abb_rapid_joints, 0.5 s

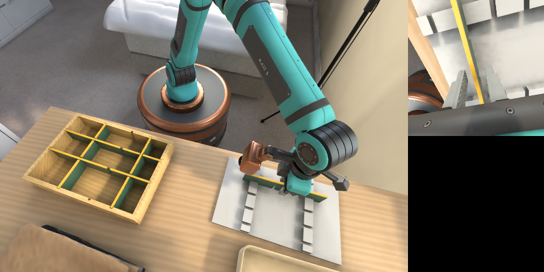R joints -33 19 89 0 71 134, 716 420 48, 0 0 -100, 98 -19 0, 29. Camera 950 201 616, -55 -4 -84, -11 99 3
MoveAbsJ [-32.7,19.5,88.9,-0.3,71.4,133.8], vmax, fine, tool0;
g_MoveTo 28.9;

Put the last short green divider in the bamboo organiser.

MoveAbsJ [-32.7,19.2,87.9,-0.3,72.8,133.7], vmax, fine, tool0;
g_MoveTo 0.0;
